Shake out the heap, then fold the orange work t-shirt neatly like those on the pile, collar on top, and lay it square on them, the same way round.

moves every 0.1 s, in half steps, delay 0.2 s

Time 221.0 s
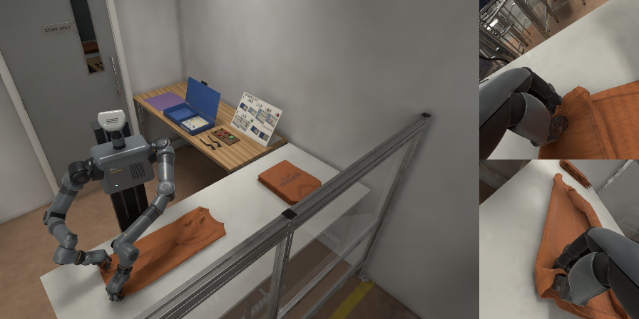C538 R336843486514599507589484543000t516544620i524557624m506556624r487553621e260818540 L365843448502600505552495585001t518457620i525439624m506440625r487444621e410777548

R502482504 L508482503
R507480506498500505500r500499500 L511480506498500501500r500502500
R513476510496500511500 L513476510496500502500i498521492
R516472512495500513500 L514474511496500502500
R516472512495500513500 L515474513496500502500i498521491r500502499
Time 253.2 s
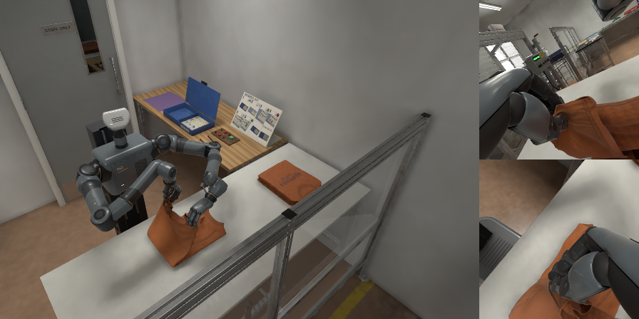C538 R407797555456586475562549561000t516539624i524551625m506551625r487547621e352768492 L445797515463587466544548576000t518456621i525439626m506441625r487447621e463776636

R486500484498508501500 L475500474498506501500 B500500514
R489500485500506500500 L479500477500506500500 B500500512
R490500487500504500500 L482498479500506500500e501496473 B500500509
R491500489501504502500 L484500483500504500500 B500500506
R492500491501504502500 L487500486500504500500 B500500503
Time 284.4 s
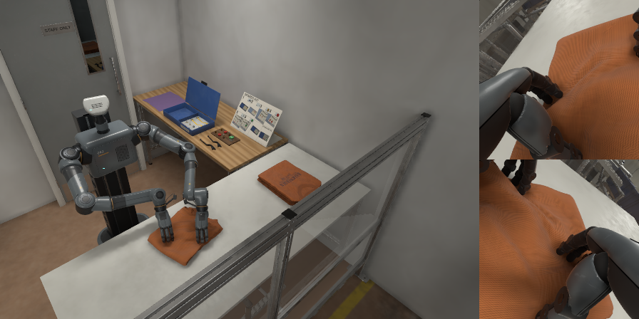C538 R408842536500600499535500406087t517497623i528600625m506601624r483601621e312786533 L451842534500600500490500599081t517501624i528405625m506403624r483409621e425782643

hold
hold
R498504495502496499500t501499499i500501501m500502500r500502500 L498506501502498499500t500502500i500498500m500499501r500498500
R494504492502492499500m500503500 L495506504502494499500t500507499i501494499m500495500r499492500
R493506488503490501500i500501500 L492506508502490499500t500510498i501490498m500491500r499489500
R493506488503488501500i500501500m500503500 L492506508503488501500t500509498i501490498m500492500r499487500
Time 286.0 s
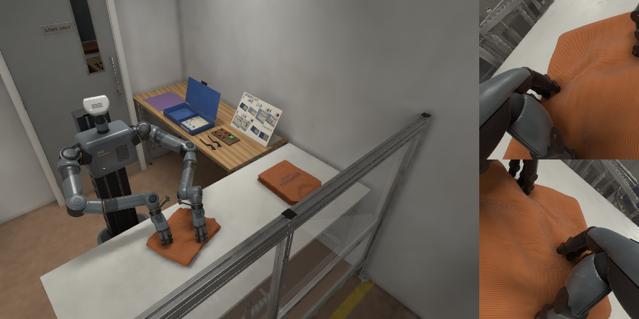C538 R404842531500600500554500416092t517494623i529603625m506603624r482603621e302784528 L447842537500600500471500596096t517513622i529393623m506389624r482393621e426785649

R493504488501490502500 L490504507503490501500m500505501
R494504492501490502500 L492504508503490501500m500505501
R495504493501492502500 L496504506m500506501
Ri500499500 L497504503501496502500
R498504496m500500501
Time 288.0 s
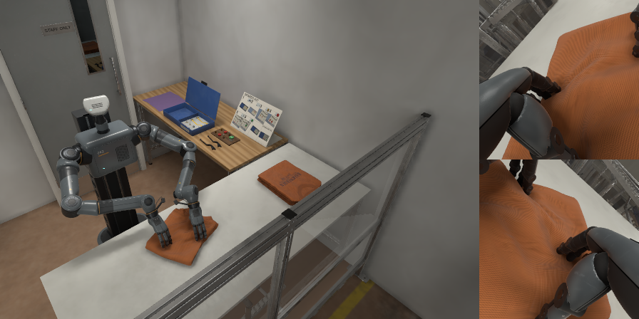C538 R403842529500600500562500422095t517491623i529602625m506603625r482603621e299783526 L445842539501600500461500592096t517512622i529395624m506393625r482393621e426786652

Ri500502499
Ri500503499 Li500498499m500502501
Ri500504499m500502499
hold
Ri500503499 Li500497499
Rm500501500
Li500496498
hold
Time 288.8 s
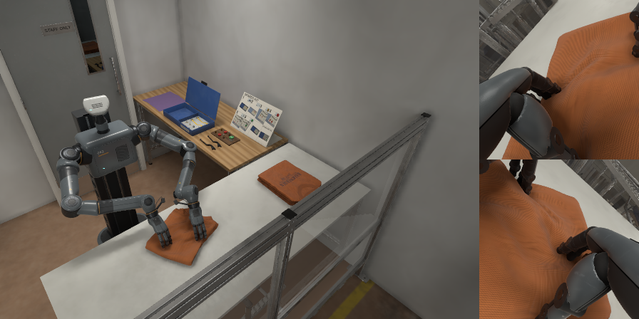C538 R402842529500600500562500422096t517491623i529603625m506604624r482603621e298783526 L445842539500600500461500592096t517512622i529395624m506393625r482393621e426786652

Li500499500
Li500499500
Rm500500501
hold
hold
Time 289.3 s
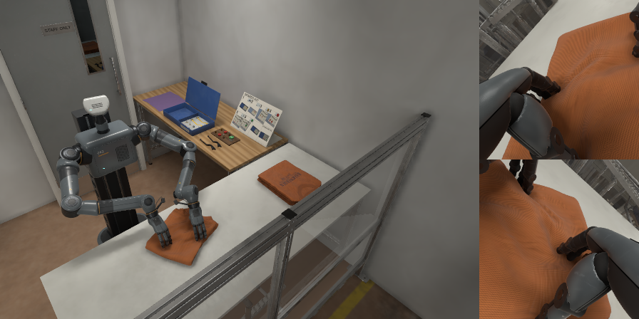C538 R402842529500600500562500422095t517491623i529602625m506603625r482603621e298783526 L445842539501600500461500592096t517512622i529394624m506393625r482393621e426786652

hold
hold
hold
hold
Lm500502500
hold
hold
Rm500499500
Lm500502501
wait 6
Ri500502499
hold
hold
hold
Ri500503498
Ri500504498
Ri501505498
Ri501505497
Ri501506497
Ri501506497 Li500499499
Ri501507497
Ri501506497
Ri501506497 Lm500501501
Ri501506497 Li500496498
hold
Li501495498
hold
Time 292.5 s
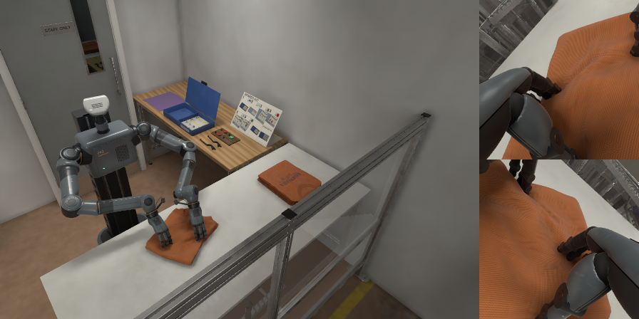C538 R402842529500600500562500422096t517491623i529606623m506603625r482603621e299783526 L445842539501600500461500592096t517512622i529395624m506393625r482393621e426786652

Lm500501500
Li500495498
Ri500504498
Lm500502500
Ri500503498 Li500499500
Ri500503498 Li500501500
R498504496t500498499i501505497m500501500r500502500 L498506501503498501500
R495504493503496501500m500502500 L495504504503492501500
R494506492502492499500t500499500 L492504508503490501500
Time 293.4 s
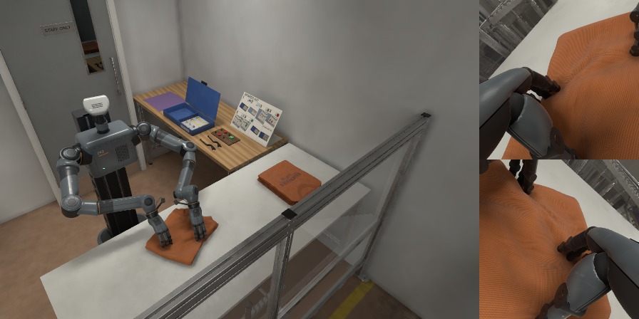C538 R402842528500600500562500422096t517491623i529606624m506603625r482603621e298783526 L445842539500600500461500592096t517513622i529393623m506393624r482393621e426786651

R493506490502490499500m500502500 L491506508501488502500
R493504490501490502500i500504498 L491506508501488502500i500501501
R495504489501488502500 L491504508503488501500
R495506489501488502500i500503498 L491504508503488501500
R493504490503490501500 L490506507503488501500m500503501
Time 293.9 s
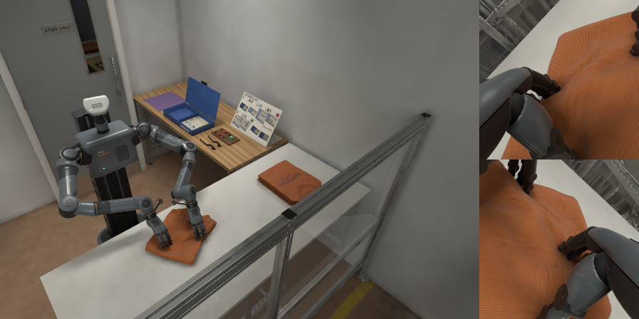C538 R401842527500600500567500426096t517490623i529607623m506604624r482605621e296782525 L443842541500600500453500589096t517513622i529393623m506392624r482393621e425787653

R493504490503490501500i500503498 L488506507503490501500
R495506489501490502500i500503498 L488504507503490501500
R495506489501490502500i500503498 L489504509501488502500
R495504489501488502500i500503498 L488506507501488502500m500504501
R495504489502488499500i500503498 L490506507503488501500
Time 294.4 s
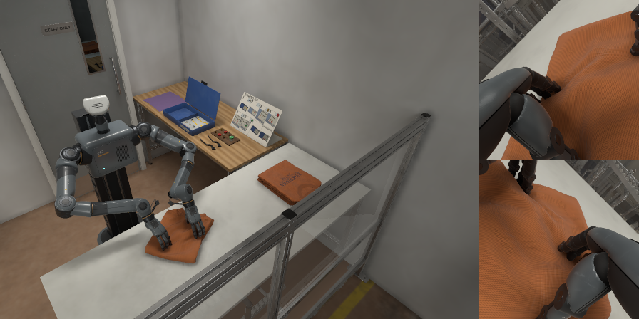C538 R400842525500600500575500434096t517490623i529607623m506605624r482605621e293781524 L440842543501600500445500583096t517513622i529394623m506392624r482393621e425789654

R495506489502490499500i500503498 L488504507503488501500
R496506491501490502500i500503498 L488504507503488501500
R496504491501490502500i500503498m500501501 L488506507501490502500
R497504488501490502500i500503498 L488506507502490504500
R497504488501488502500i500503498 L488504507503488503500
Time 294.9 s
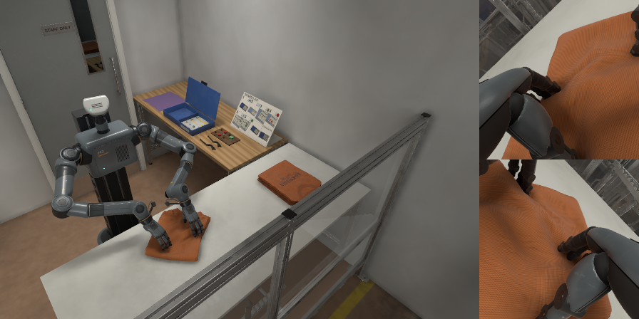C538 R399842522500600500582500442096t517490623i529606623m506604624r482605621e289780522 L437842545501600500436500576096t517513622i529394623m506393625r482393621e424791655

R498506490501488502500i500503498 L488504507503488501500
R496506491503490501500m500501500 L487506506501488502500
R496506491503490501500 L487506506501488502500
R498506490501490502500 L487504506503488501500m500504501
R498504490501490502500 L485504506503490501500
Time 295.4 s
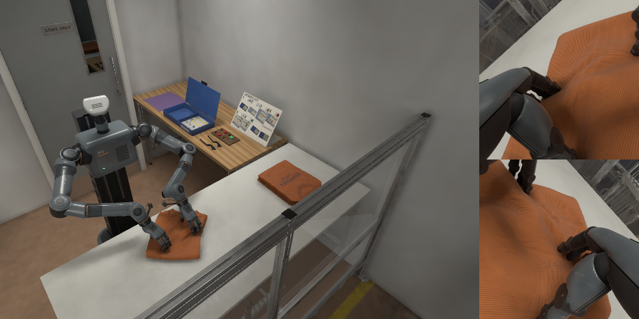C538 R399842520501600500587499451096t517490623i529606624m506604625r482605621e287778522 L434842547500600500428500569096t517513622i529394623m506393625r482393621e423793655

R498506490501488502500m500501499 L485506506501490502500
R496506491501488502500 L488506507501488502500
R496504491501490502500 L488504507503488503500
R499504492501492502500 L489504505503490503500
hold
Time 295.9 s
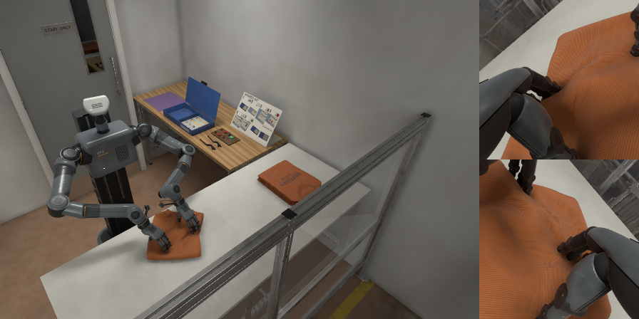C538 R398842519501600500592499460096t517490623i529606624m506604624r482605621e286777521 L431842548501600500422501563096t517513622i529394623m506393625r482393621e422794655

L496506502
Ri500504498 L498506501501500502500
Rm500501501
R499504498
hold
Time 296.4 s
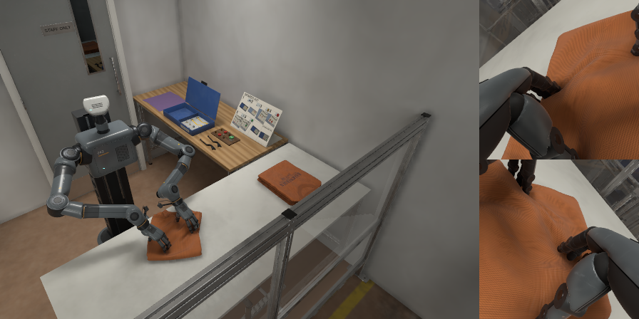C538 R398842518500600500593500463096t517490623i529606624m506605625r482605621e286776521 L429842549501600500419500559096t517513622i529394623m506393625r482393621e422795654

hold
hold
Rm500501500
hold
Ri500504498
hold
Ri500504498
Ri500504498
Ri500504498 Lm500503500
Ri500504498
Ri500504497m500501499
Lm500503501
hold
hold
hold
hold
Rm500501501
hold
Rm500500501
hold
L500504500
hold
Lm500503501
hold
hold
hold
hold
hold
hold
hold
hold
Rm500501500
hold
hold
hold
hold
hold
Rm500500499
Ri500503498
Ri500503498
hold
Ri500504498m500500501
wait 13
Rm500500501
Li500501500
hold
hold
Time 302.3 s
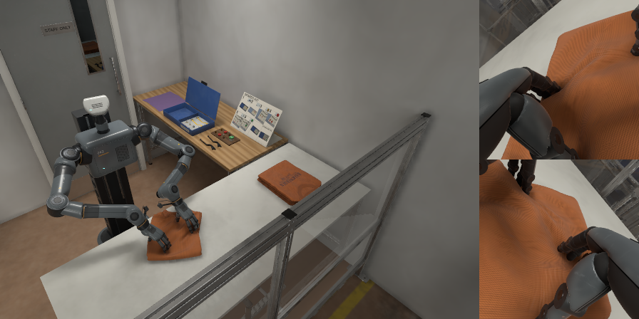C538 R398842518500600500593500463096t517490623i529606623m506604625r482605621e286776521 L429842549500600500419500559096t517513622i529394623m506393625r482393621e422795654

hold
hold
Rm500501500 Lm500503501
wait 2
Li500502500
Li500503501
R499504498501498502500m500501499 L496504502501498502500i500504501
R495506498501494502500 L489504505501494502500i500504501
R492504497501492502500 L484506507501492502500i500505501
R491504495501490502500 L480504509502492504500i500504501
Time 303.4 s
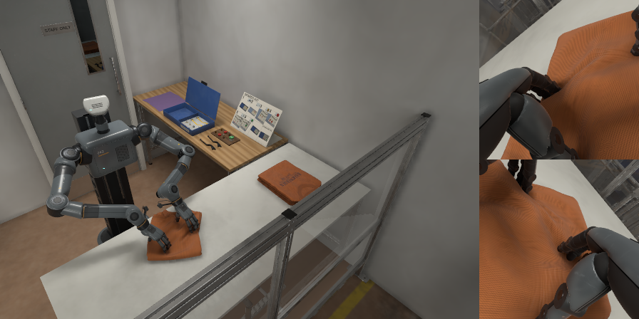C538 R398842518500600500593500464096t517490623i529606623m506605624r482605621e286776521 L429842549501600500419500558096t517513622i529397624m506393625r482393621e422795654

R491504495501490502500i500504498m500499500 L480504509502490504500i499505502
R492504497501490502500 L479504507501490502500i499506502
R490504498501490502500r500499500 L479504507501490502500
R490504498501490502500m500498501 L479506507501490502500
R490504498501490502500i500503498 L479504507501490502500m500502500
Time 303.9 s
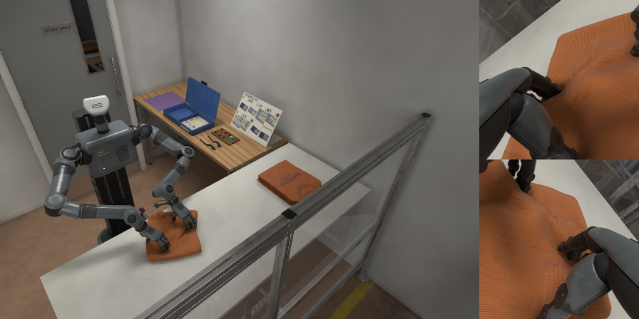C538 R396842517500600500596500474096t517490623i529607623m506606624r482605621e283774520 L424842551500600500414500550096t517512622i528403626m506394625r482393621e420798653

R492504497501490502500 L477504508503490503500i500502500
R492504497501492502500m500498501r500500501 L477506508503490503500i500501500m500501500
R490504498501492502500m500498501 L479504507501490502500
R490504498501490502500i500503498 L480504509501490502500
R492506497501490502500 L479504507501490502500m500501500
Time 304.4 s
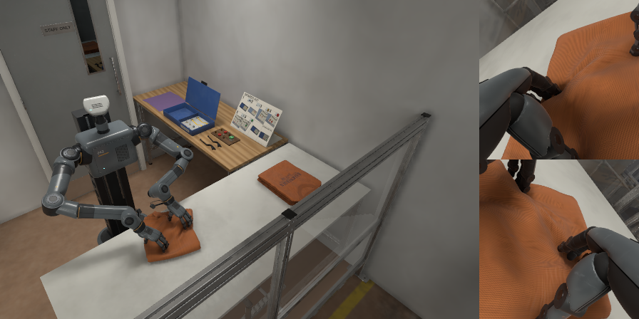C538 R394842516500600500598500481096t517490623i529606623m506605624r482605621e282773520 L419842553500600500410500543096t517512622i528402626m506394625r482393621e419800652

R492506497501490502500m500497501 L479504507501490502500
R490504498501490502500r500500499 L479504507503490501500m500501500
R491506500501490502500 L479504507503490501500m500500501
R491506500501490502500 L478504505501490502500
R491504500502490504500 L478504505501490502500
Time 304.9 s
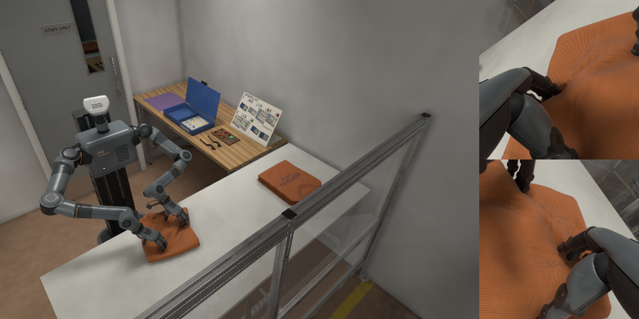C538 R392842516501600500600499491096t517490623i529606623m506605625r482605621e280771519 L413842555500600500406500534096t517512622i528402625m506393625r482393621e416803650

R493504499502490504500 L479504507502490504500m500501500
R493506499501490502500 L479504507502490504500
R491506500501490502500m500498500 L478504505501490502500
R491504500501490502500 L476504506501490502500
R493504499501490502500 L476504506501492502500
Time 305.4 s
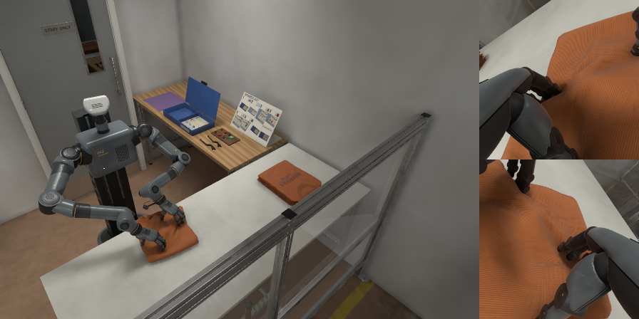C538 R390842516501600500600499500096t517490623i529606623m506605625r482605621e280769519 L408842556500600500403500525096t517512622i528402625m506393625r482393621e413805648

R493504499499490503500m500498500 L478504505501490502500
R494504501499490503500 L478502505501490502500
R492504501501490502500 L478504505501490502500
R494504501501490502500 L478504505501490502500
R494504501501490502500 L478504505501490502500m500502500
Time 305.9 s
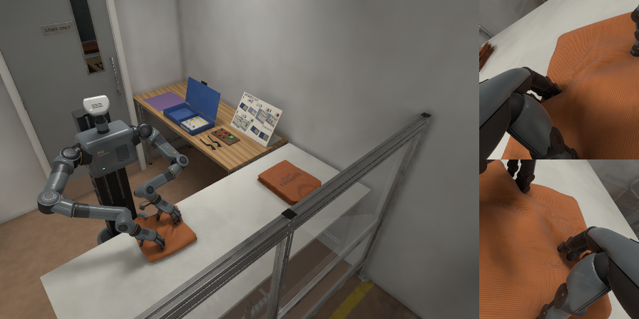C538 R389842516501600500600499508096t517490623i529606624m506604624r482605621e279768519 L403842558500600500401500517096t517512622i528402625m506393625r482393621e411807646

R494504501501490502500 L478504505501490502500
R492504501501490502500 L478502505501492502500
R492504501499490503500 L478502505501490502500
R494504501499490503500 L482504504501492502500
Ri500504498 L490504502
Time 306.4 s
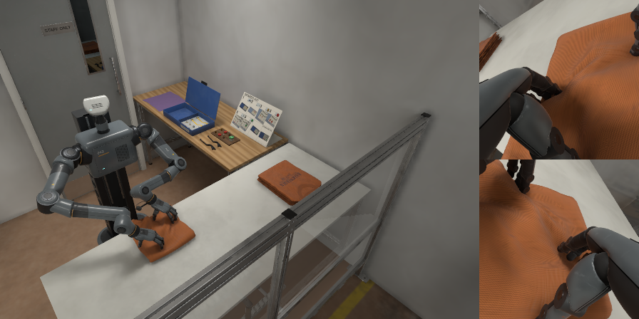C538 R387842516501600500599499517096t517490623i529606624m506604624r482605621e279768519 L398842559500600500400500508096t517512622i528402625m506393624r482393621e408810644

Rm500499501
hold
Li500503500
Le525466491
hold
Ri500504497 Li500504502m500501501
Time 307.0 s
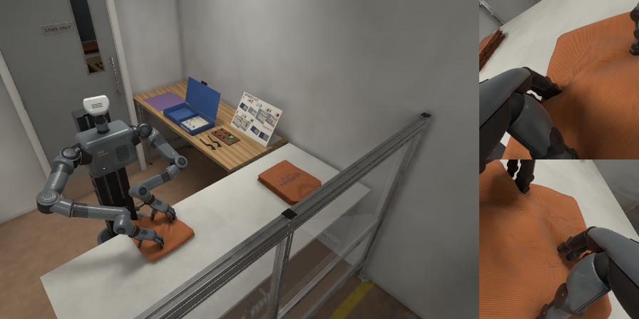C538 R387842516500600500598500520096t517490623i529606624m506604625r482605621e279768519 L396842559500600500400500506096t517512622i528402625m506393624r482393621e412804641

Rm500499500 L500502500502500504500i499505502m500500501
Li500503501
hold
Li500500499
R498504501501500502500 Li500499499
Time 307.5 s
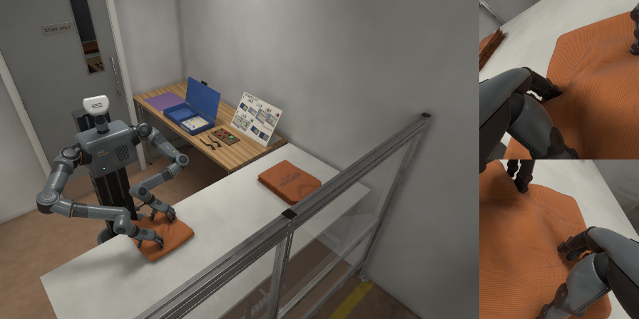C538 R387842516500600500598500520096t517490623i529606623m506604625r482605621e279768519 L396842559500600500400500505096t517512622i528404626m506394625r482393621e414802640

Li500499499
Lm500499500
Li500502501
Li500503501
hold
Li500502500m500500499
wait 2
Li500502501
Rm500500501
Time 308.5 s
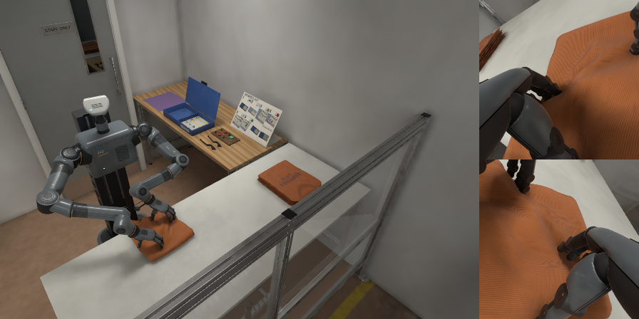C538 R387842516500600500598499520096t517490623i529606623m506604624r482605621e279768519 L396842559500600501400500505096t517512622i528403625m506393624r482393621e414802640

Li500504501
Li500503501m500500501
Rm500499500 Li500502500
hold
hold
Li500501500m500499500
Li500502501
hold
hold
Li500502500
Li500501500
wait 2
Li500501500
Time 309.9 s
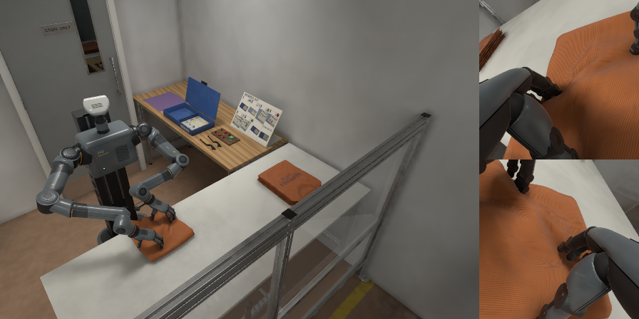C538 R387842516501600500598499520096t517490623i529606623m506604625r482605621e278768519 L396842559500600501400500505096t517512622i528402625m506393625r482393621e414802640

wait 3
Li500501500
hold
hold
Li500502501
Li500503501
hold
Rm500499500 Li500502500
hold
Li500501500
hold
R500504500 Li500502501
hold
Lm500500501
Li500502500m500501500
Li500501500
hold
Lm500499500
hold
hold
Li500501500
Rm500500501
Li500501500
hold
Li500501500m500501500
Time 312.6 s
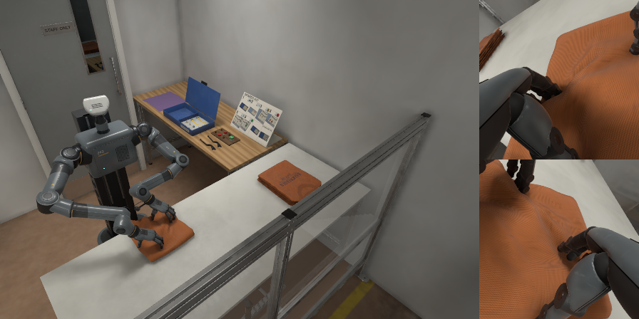C538 R387842516501600500598499520096t517490623i529606623m506604625r482605621e279768519 L396842559500600500400500505096t517512622i528402625m506393624r482393621e414802640

hold
hold
Li500502501
Li500503501m500500501
Rm500500499
Li500502500
hold
Li500501500
Rm500500501 Li500502501
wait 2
Lm500500499
Li500501500
Li500500499
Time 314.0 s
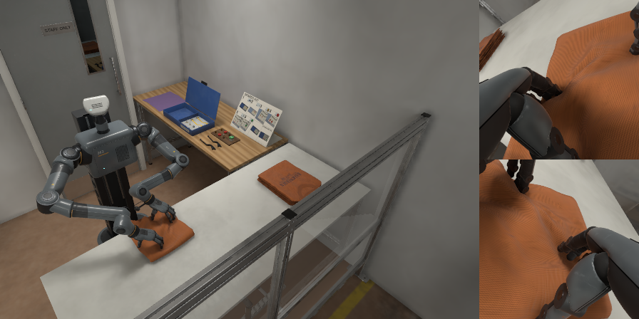C538 R387842516500600500598499520096t517490623i529606623m506605625r482605621e279768519 L396842559500600500400500505096t517512622i528403626m506393624r482393621e414802640

Li500499499
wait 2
Li500501501m500500501
Li500502501
Li500503501
hold
Rm500499500 Li500502500
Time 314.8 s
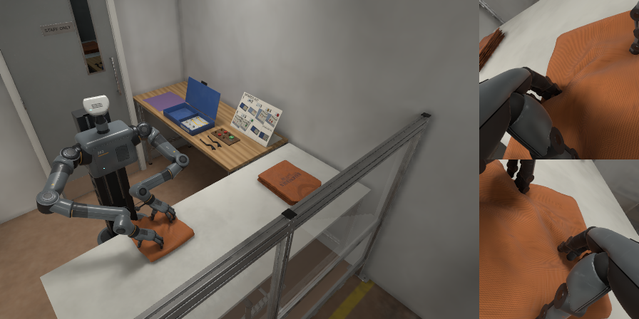C538 R387842516500600500598499520096t517490623i529606623m506604624r482605621e279768519 L396842559500600500400500505096t517512622i528403625m506393625r482393621e414802640

hold
Li500501500
hold
Li500502501
hold
hold
Rm500500501 Li500502500
Li500501500
hold
Ri500503498
Ri500503498 Li500501500
hold
Ri500504498
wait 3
Rm500500499 Lm500500499
Li500502500
hold
Li500503501
Lm500500501
Rm500500501
Ri500504498 Li500503501m500501501
hold
Ri500504498
R499504503i500504498 L498504501i500502500
R494504507i500504498 L494504507i500501500
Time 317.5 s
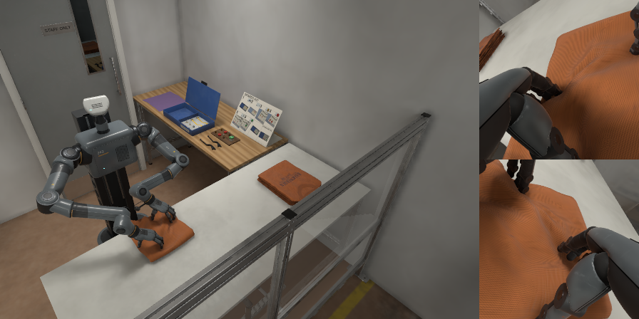C538 R387842516500600500598499520096t517490623i529606623m506604625r482605621e279768519 L396842559500600500400500505096t517512622i528403626m506393625r482393621e414802640

R490504511i500504498 L490502511
R487504515i500504498 L489502514i500501500
R487504515i500504498 L489504514i500501500
R487504515502500504500i500504498 L489504514
R487504515i500504498 L489502514i500501500
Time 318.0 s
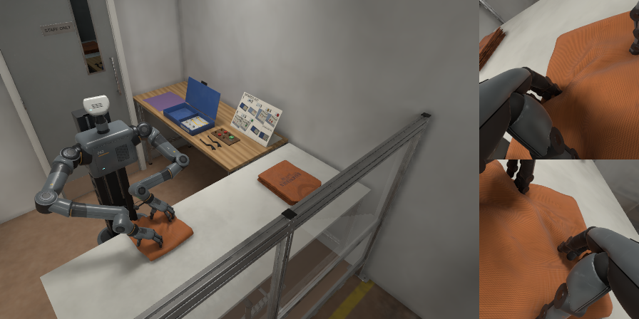C538 R385842519501600500598499520096t517490623i529606623m506605625r482605621e276768518 L394842562500600500400500506096t517512622i528402625m506393625r482393621e414802641

R487506515i500504498 L489502514
R487504515i500504498m500498501 L489502514
R487504515i500504498 L487502515
R487504515 L489502514i500502501
R487506515m500498500 L488502512i500503501
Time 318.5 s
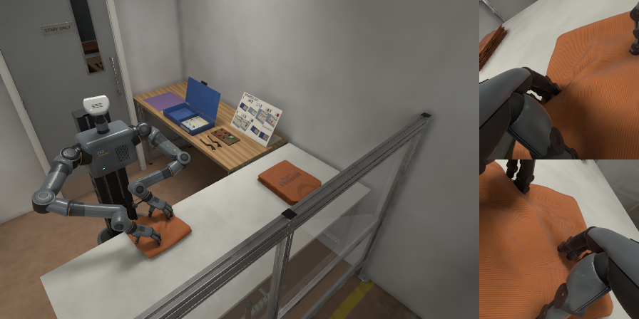C538 R382842522500600501598500520096t517490623i529606623m506605625r482605621e273767518 L391842566500600500400500505096t517512622i528402625m506393625r482393621e417797641

R488506512 L490502511
R492504508m500498500
Li500502500
L498504501
Rm500498501 Li500501500
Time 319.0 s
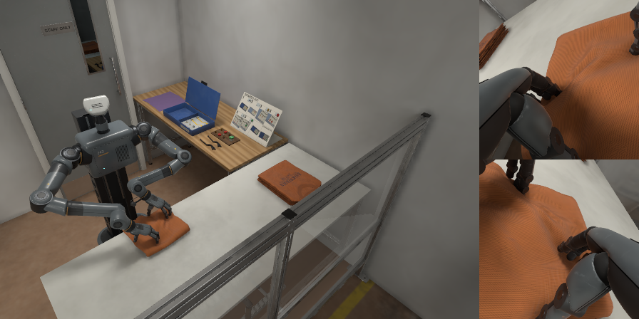C538 R380842525500600501598500520096t517490623i529606623m506605624r482605621e271767519 L389842568500600500400500505096t517512622i528403626m506393625r482393621e418795641

Le508480492
hold
Rm500497500
Li500503500
hold
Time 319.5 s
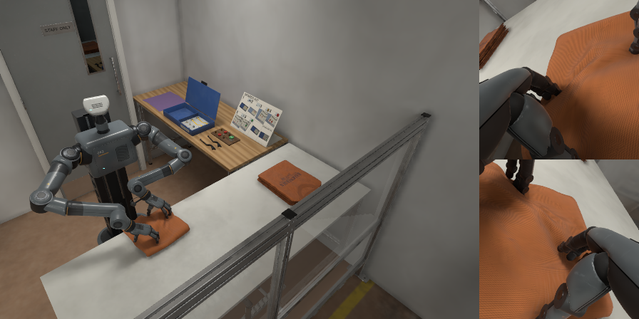C538 R380842525500600501598500520096t517490623i529606623m506604624r482605621e271767519 L389842568500600501400500505096t517512622i528403625m506393625r482393621e420792640

Li500504501
Li499505502
Rm500498500 Li499506502
Li500503500
Li500502500
Rm500499501 Li500501500
hold
Li500501500
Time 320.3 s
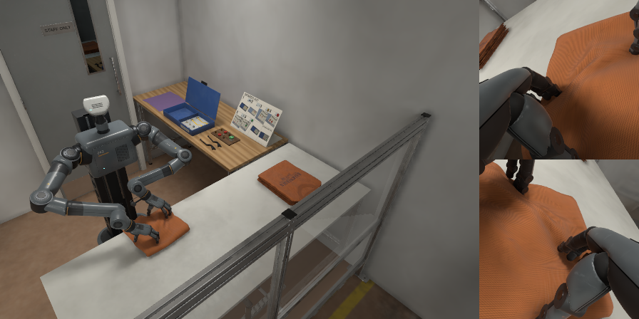C538 R380842525500600501598500520096t517490623i529606623m506604625r482605621e271767519 L388842568500600500400500505096t517512622i528404626m506393625r482393621e420792640

hold
hold
hold
Li500502501
Li500503501
Li500502500
Li500501500
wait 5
Rm500499500 Li500501500
hold
hold
hold
Li500502500
Li500502501
hold
hold
hold
Li500501500
Li500500499
Li500499499
L500496500500500500500
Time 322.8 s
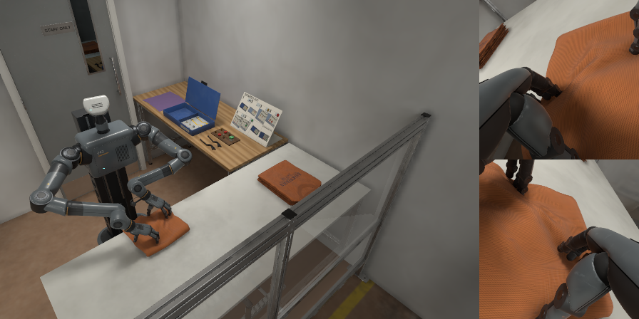C538 R380842525500600501598500520096t517490623i529606623m506604624r482605621e271767519 L388842568500600500400500505096t517512622i528404626m506393625r482393621e420792640

L503482501501500502500e511476495
L504466500e518456492
L505458502i500496500e520446491
L506458504500502500500i501492499m500499500e520446496
L510462507498512495500i501493498e521444504
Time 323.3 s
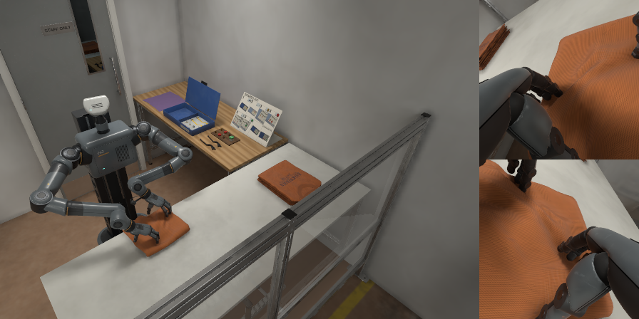C538 R380842525500600501598500520096t517490623i529606623m506604624r482605621e271767519 L389838568499600501400499505096t517512622i528403625m506394625r482393621e422788639

L516468512495522489500e522440516
R498504501m500499501 L520474515494528485500i500497499e521450528
L520474515494528485500e517464534
L520474515494528485500e515470539
L520474515494528485500e514466542
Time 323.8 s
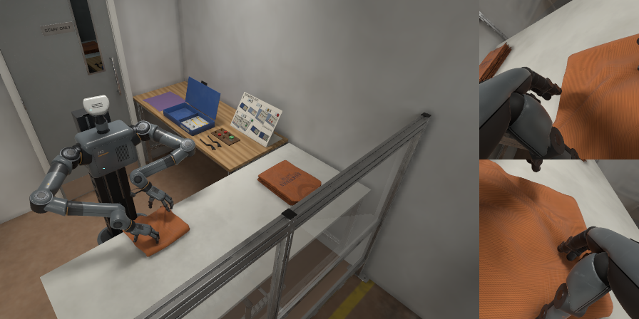C538 R380842525500600501598500520096t517490623i529606623m506604625r482605621e271767519 L393828571508600496403508522096t517512622i529397624m506393625r482393621e428771644

L520474515494528485500e514474551
Rm500499500 L515476513494528487500e504530564
L511480510495524489500e488600577
L514484511496518491500e468634582
L516486512496516491500e453630577
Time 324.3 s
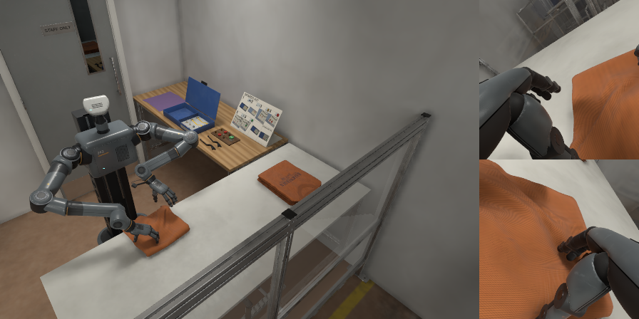C538 R380842525500600501598500520096t517490623i529606623m506604625r482605621e271767519 L397822574518598488412521543096t517513622i529394623m506393625r482393621e430769655

L516484511493518490500e430634579
L516480511493522488500e398648580
Ri500503498 L519484513495516489500e397618563
Ri500503498 L516494511e440558533
Le480516509
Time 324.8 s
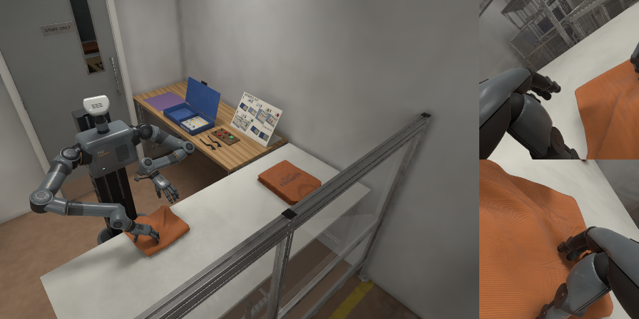C538 R380842525500600501598500520096t517490623i529606623m506604625r482605621e271767518 L401816577524595479426532559096t517513622i529394623m506393625r482393621e410810678

Ri500504498 L502502499
hold
hold
hold
hold
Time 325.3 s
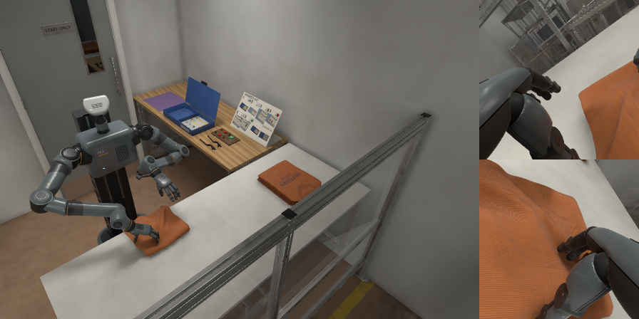C538 R380842525500600501598500520096t517490623i529605624m506604625r482605621e271767519 L403815578526594479427533559096t517513622i529394623m506393625r482393621e407812680

hold
Rm500500501
R499504498i501505497m500500501
R502504495i501505497m500499500 B498500500
R504506494i500504498m500500499 B496500500
R505504491i500504498 B494500500
R509504490 B493500500
R511504486m500499501 B492500500
R512504484 B490500500
